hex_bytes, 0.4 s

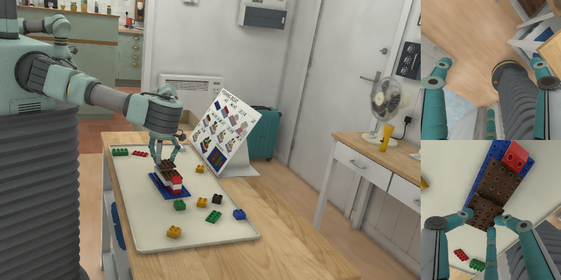R -117 560 1234, 0 100 0, -89 0 -45, 34, tips 0 -44 147, 13 8 146, -12 9 146. L -667 418 1756, 0 100 0, 100 0 7, 142, tips 0 82 147, 71 -41 147, -71 -41 147. Base. Camera 648, 4 35 94, 99 -12 0

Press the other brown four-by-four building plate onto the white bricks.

7F77EE8387FD80281CDDC800800800800800800800800800800800800800800800000800800800800800800800800800800800800
